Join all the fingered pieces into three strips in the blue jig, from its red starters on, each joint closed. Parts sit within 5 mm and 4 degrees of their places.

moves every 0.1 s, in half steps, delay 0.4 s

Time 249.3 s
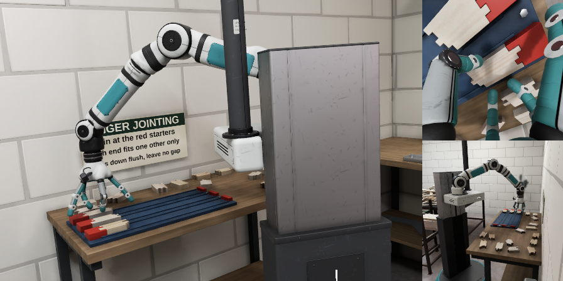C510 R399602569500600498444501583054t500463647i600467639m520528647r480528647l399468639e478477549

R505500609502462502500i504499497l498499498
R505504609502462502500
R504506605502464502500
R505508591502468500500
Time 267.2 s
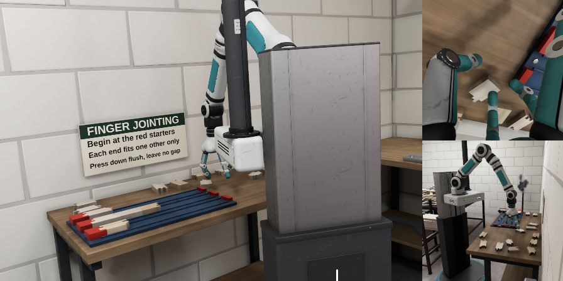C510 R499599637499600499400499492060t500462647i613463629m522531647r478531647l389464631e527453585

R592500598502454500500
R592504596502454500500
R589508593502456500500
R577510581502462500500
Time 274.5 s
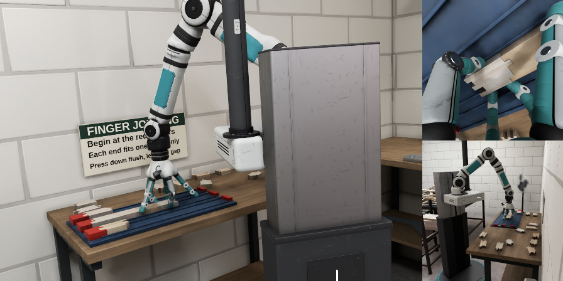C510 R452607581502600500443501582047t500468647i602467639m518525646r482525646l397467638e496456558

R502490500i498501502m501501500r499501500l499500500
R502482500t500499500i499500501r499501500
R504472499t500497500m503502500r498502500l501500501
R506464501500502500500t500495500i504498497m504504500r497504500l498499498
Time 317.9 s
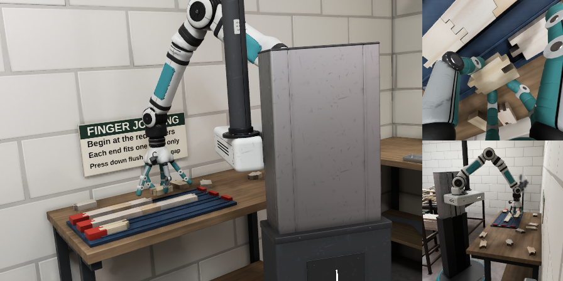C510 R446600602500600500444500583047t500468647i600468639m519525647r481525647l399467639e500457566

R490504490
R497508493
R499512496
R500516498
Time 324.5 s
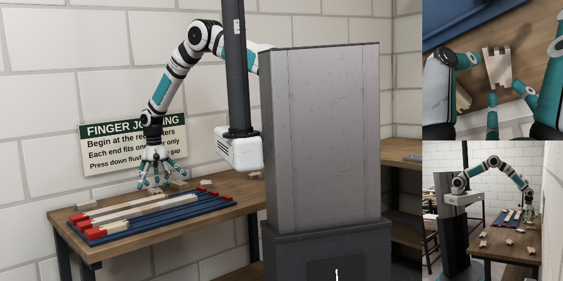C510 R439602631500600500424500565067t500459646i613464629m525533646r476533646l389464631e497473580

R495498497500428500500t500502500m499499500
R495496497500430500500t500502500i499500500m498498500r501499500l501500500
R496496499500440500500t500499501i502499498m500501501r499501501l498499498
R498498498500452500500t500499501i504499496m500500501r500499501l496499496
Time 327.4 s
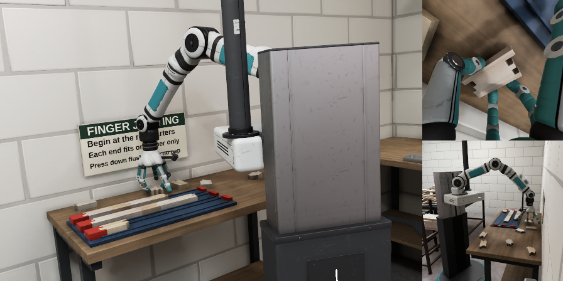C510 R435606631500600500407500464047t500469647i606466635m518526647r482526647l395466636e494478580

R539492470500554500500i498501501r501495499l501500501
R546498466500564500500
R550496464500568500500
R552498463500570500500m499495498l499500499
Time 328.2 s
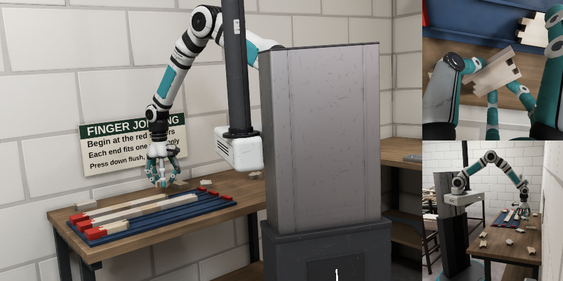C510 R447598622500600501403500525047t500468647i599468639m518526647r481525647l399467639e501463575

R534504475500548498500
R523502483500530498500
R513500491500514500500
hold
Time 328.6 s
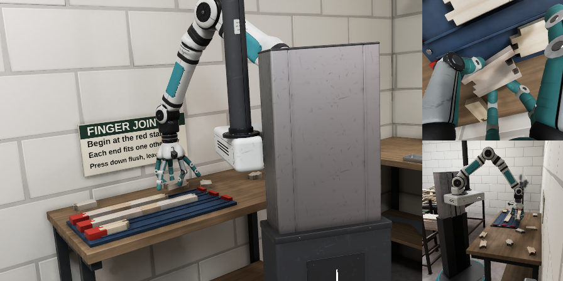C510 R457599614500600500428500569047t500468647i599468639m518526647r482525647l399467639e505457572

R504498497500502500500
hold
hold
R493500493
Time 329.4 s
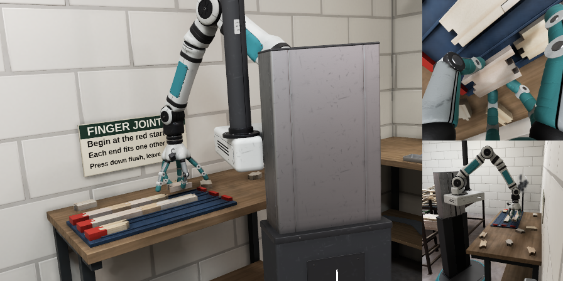C510 R461600611500600500444500583047t500468647i599468639m518525647r482525647l400467639e507455571

R499512496
R502516498
R502518498
R502518498
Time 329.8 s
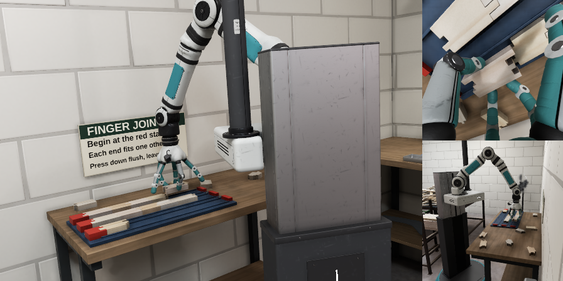C510 R457601609501600499444501583047t500468647i599468639m518525647r481525647l400467639e504456571

R502516498
R500510498
R497504496
hold
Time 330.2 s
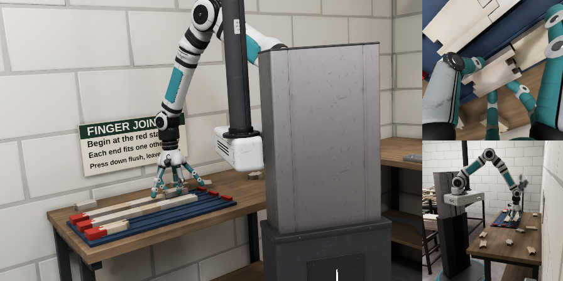C510 R457605609501600499444501583047t500468647i599468639m518525647r481525647l401467640e503458572

hold
hold
R502498498t500503498m500498499r501498499
R502496498t500500501m499500500r500500501
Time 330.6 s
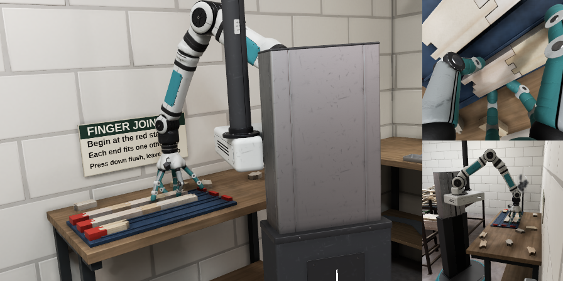C510 R457607609501600499444501583047t500468648i599468639m518525647r481525647l401467640e501460572

Rt500499500m500501500r500501500
R502494498m501501500r499501500
R504490499t500499499
R504482499m502501500r499501500
R504474499t500495500i501500500m503504500r497504500l499500499
R506468499t500495500i507498496m504505500l493498495
R521470504i510497493l490497493
R541476512500498500500t500499499i509497493m502502499r499502499l490497492
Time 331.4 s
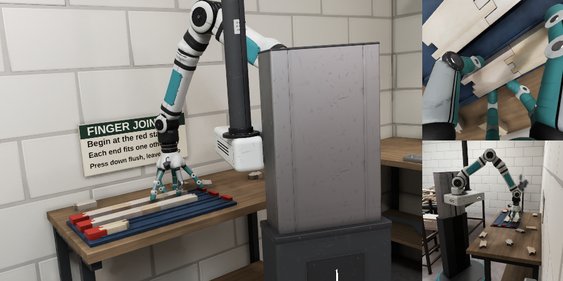C510 R457606609501600499444501583050t500466648i599468639m518527647r481527647l401467640e502460572

R571486521500494500500i507497494l493498494
R595494528500494500500i505498496l496499497
R612498533500494500500
R621498535500492500500
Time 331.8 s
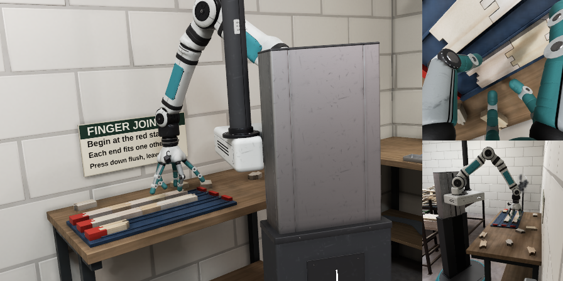C510 R458600609501600499444501583059t500462647i605466636m522531647r478530647l395466636e505456570

R623498535500492500500
R621498535502492500500
R621498536502492500500l499500499
R623498535502492500500
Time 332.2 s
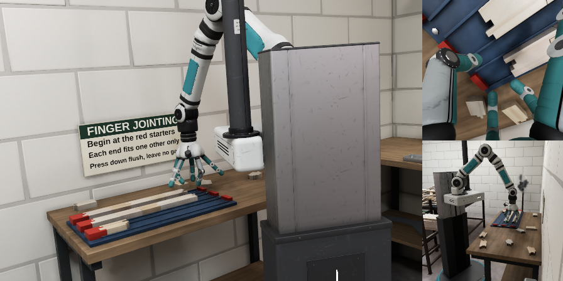C510 R477599615501600499440501580061t500462647i612463629m523531646r478531646l390464631e515451574

R623498535500494498500
R621498537500494498500
R621498537502492500500
R621500536502492500500
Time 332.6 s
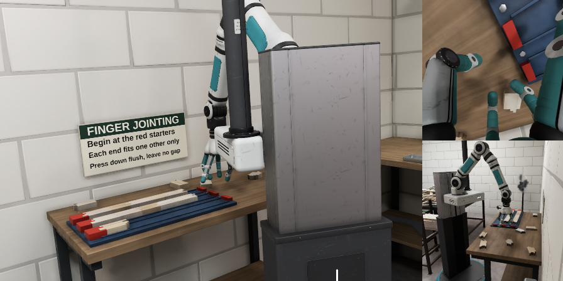C510 R503599623500600499435500576061t500462647i612463630m523531646r478531646l388464630e528448579

R623500535502492498500
R621502537502492498500
R621504537502492498500
R617508536500494498500
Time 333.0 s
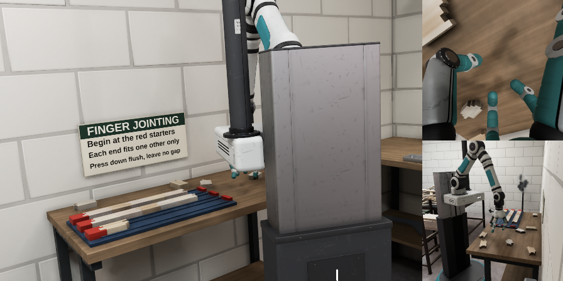C510 R530599631499600499431500572061t500462647i612463630m523531646r478531646l387464629e542447583

R602510531500494500500
R582510525
R554506516502496498500
R526502507
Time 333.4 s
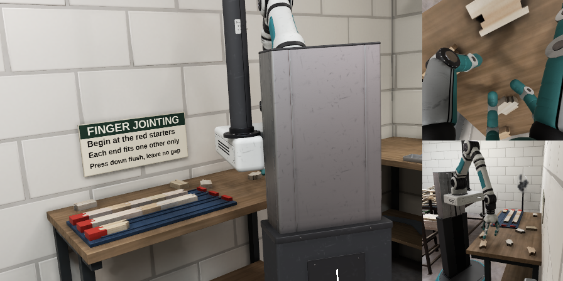C510 R556599639500600500427500568061t500462647i612463630m523531646r478531646l387464629e556449587

hold
hold
R500498498
hold
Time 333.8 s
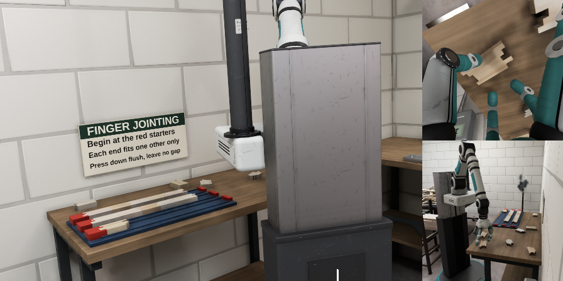C510 R574602645499600500424500565061t500462647i612463630m523531646r478531646l387464629e566453591

R502500498
R502510498
R500522498
R500530500500502500500
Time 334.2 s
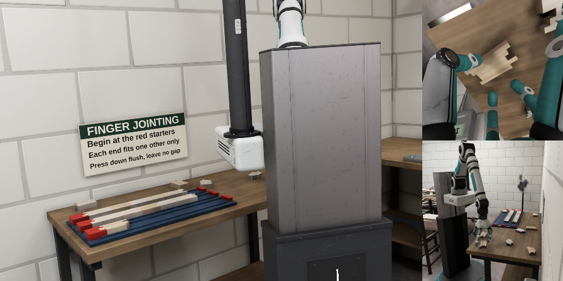C510 R575602645500600500424500565061t500462647i612463630m523531646r478531646l387464629e566453591

R500532500t500502500m499499500r501499500
R502524498t500505500m497496500r503496500
R502514498t500508500m495493500r505493500
Rt500510500m494492500r506491500
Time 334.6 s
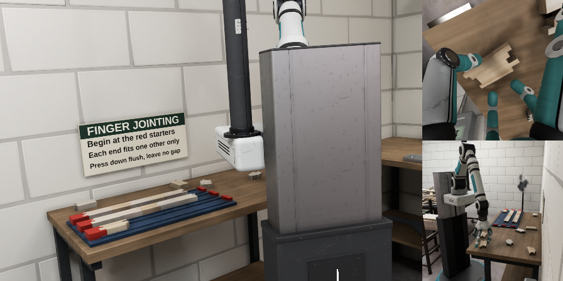C510 R575605645500600500424500565061t500462647i612463630m523531646r478531646l387464629e566455592

R500500498t500502500m500499500r501499500
Rt500503498i498501502m499499499r501498499l504501504
Ri496501504l506502505
Rt500506498i495502504m498495499r503495498
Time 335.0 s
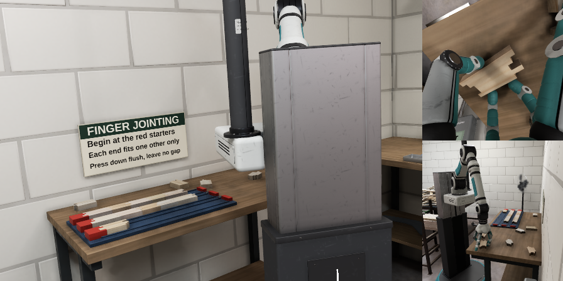C510 R575610645500600500425500566050t500467647i612463630m519527646r481527647l387464629e567458595

Ri495502504l505502504
R502492498l506502505
R502478498r502496499
R500466498i502499499l506502504
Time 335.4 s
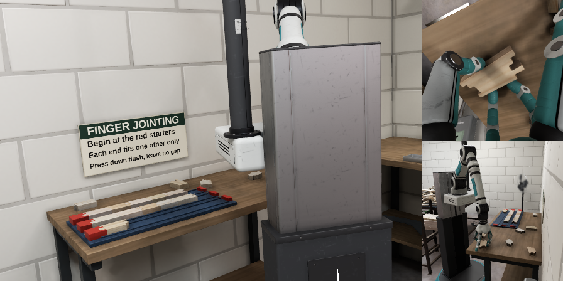C510 R575610645500600500425500566048t500468646i610464632m519527646r481526647l391465633e567459595

R500454498r501496499l502500501
R490454492
R476460482l501500500
R454474464500502500500i499500500
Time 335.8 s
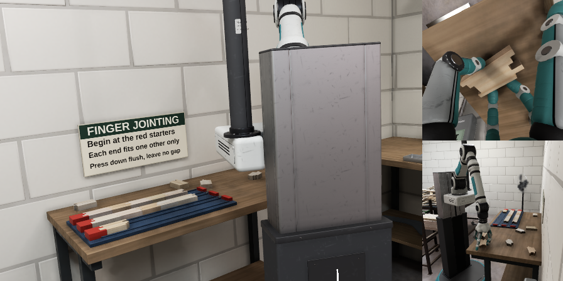C510 R575607645500600500425500566047t500468647i602467638m519526647r482526647l397467638e567457594

R430486446500504500500
R412496434500504500500i497501502
R402498427500506502500i496502503
R398498424498506502500
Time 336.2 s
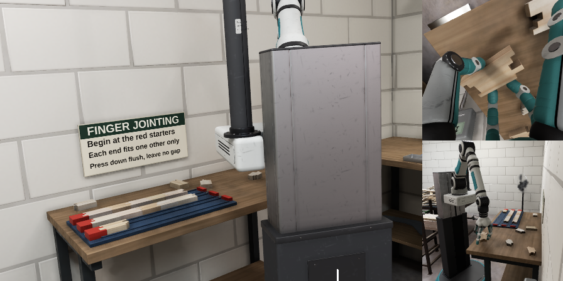C510 R571598643500600500425500566047t500468647i605466636m519526647r482526647l400467639e564451589

R398498424498506500500
R398500424500504500500
R399500422500504502500
R400498424500506502500
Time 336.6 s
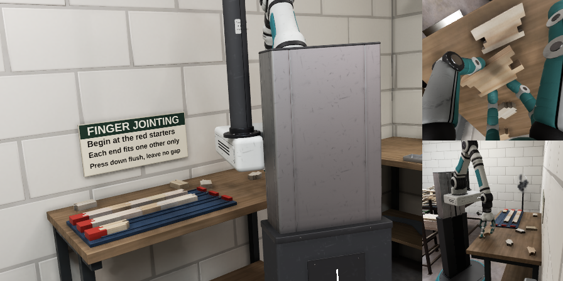C510 R552598628500600501428500569047t500468647i602467638m519526647r482526647l401468639e555445582

R398498424498506502500
R398498424498506502500
R400498424500506502500
R398498424500506502500
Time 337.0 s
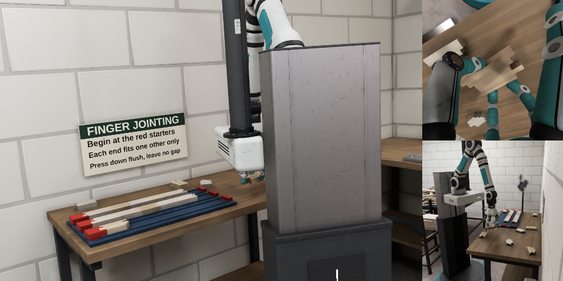C510 R529598612501600501430500572047t500468647i600468639m519526647r482526647l401468639e542441575

R398498424498504502500
R398500424498504502500
R398500424498506502500r500495499
R398498424498506502500
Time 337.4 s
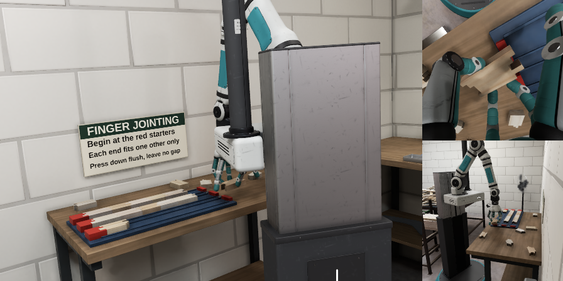C510 R507598596501600501434500575047t500468647i600468639m519526647r482526647l401468639e529440567

R398498424498506502500
R396498425498506502500
R396500425498504502500
R398502424498504502500
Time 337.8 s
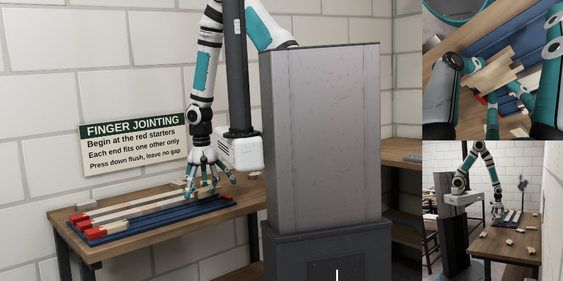C510 R484598579501600501437500577047t500468647i600468639m518526647r481525647l401468639e517441558

R398504424498506500500
R405504431498506500500
R419504442500504502500
R443504460
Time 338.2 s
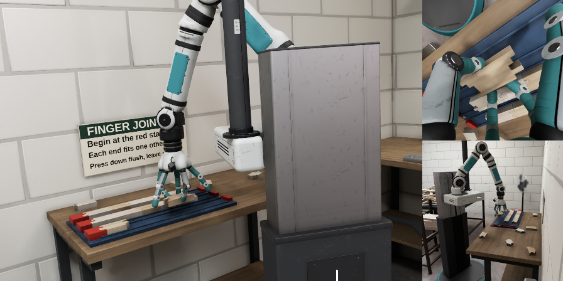C510 R462598563500600501440500580047t500468647i600468639m518526647r481525647l401468639e506444548

R469502477498502502500
R488500490
hold
hold
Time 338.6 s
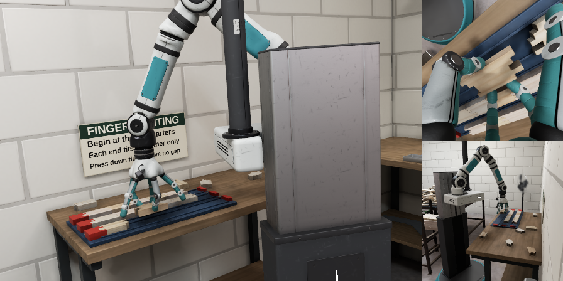C510 R443599549501600501443499582047t500468647i600468639m518526647r481525647l401468639e497449539

hold
Rm500495499r502496499
hold
R502498502
hold
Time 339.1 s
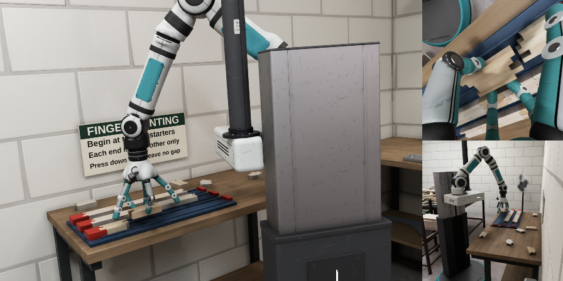C510 R440600547500600500443500582047t500468647i600468639m518526647r481525647l401468639e495451538

R502498502
hold
hold
R493500493
R485502487
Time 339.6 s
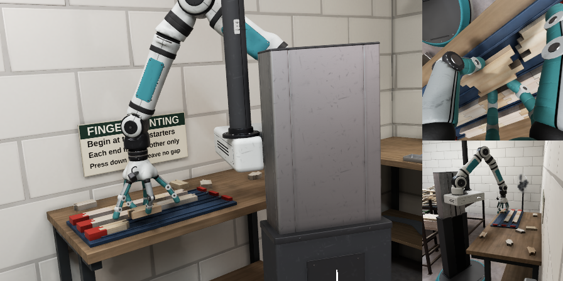C510 R440600547500600500443500582047t500468647i600468639m519525647r482525647l401468639e495451538

R483502487
R488504490
R495508495
R500512498
R500516500
